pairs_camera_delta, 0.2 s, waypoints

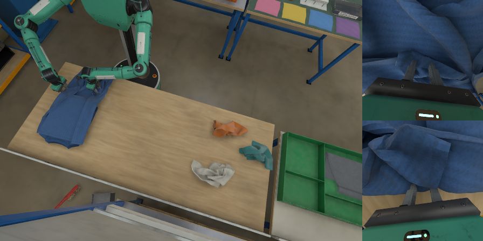R -894 -230 1432, -7 37 92, -28 88 -38, 31. L -652 -241 1451, -8 38 92, 27 -88 38, 32. Base. Camera 2123, 8 -37 -93

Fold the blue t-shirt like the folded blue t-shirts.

R: position x=+0 y=+0 z=+3 rotation rx=+0.1 ry=+0.0 rz=+0.0 grip=-5 | L: position x=+0 y=+0 z=+1 grip=-6 | base forward=+0 left=+0 turn_left=+0.0
